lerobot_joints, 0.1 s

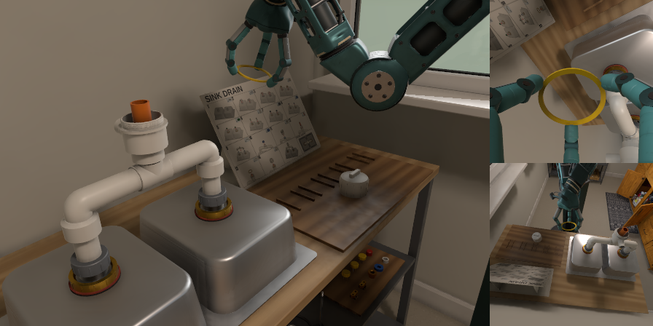R joints -65 33 116 -49 -114 -124, 350 385 383, 19 27 -94, -94 34 -10, 75, tips 0 -45 153, 40 23 152, -40 23 152. Torso joints 761. Base. Camera -461 506 553, 90 -10 -43, -13 -99 -4
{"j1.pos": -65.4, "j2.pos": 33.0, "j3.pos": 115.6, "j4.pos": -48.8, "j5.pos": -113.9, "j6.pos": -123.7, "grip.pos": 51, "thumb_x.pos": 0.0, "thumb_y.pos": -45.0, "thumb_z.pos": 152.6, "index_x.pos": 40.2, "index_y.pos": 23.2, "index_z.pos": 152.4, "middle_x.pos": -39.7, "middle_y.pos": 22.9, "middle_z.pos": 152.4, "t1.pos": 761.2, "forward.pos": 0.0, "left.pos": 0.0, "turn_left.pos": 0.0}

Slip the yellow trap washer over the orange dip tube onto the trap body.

{"j1.pos": -71.1, "j2.pos": 36.2, "j3.pos": 112.6, "j4.pos": -47.8, "j5.pos": -114.0, "j6.pos": -124.5, "grip.pos": 41, "thumb_x.pos": 0.0, "thumb_y.pos": -36.5, "thumb_z.pos": 151.4, "index_x.pos": 29.0, "index_y.pos": 16.7, "index_z.pos": 150.4, "middle_x.pos": -28.6, "middle_y.pos": 16.4, "middle_z.pos": 150.4, "t1.pos": 761.2, "forward.pos": 0.0, "left.pos": 0.0, "turn_left.pos": 0.0}
